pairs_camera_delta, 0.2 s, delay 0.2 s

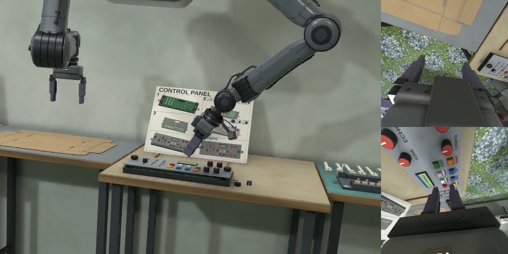R -3 79 1420, -56 79 26, -24 14 -96, 26. L -445 -101 1537, -8 98 16, 99 9 -5, 94. Base. Camera 401, 8 -98 -16

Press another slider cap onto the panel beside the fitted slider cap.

R: position x=+105 y=+13 z=-20 rotation rx=-0.3 ry=+21.4 rz=+7.1 | L: position x=+0 y=+0 z=+0 | base forward=+0 left=+0 turn_left=+0.0
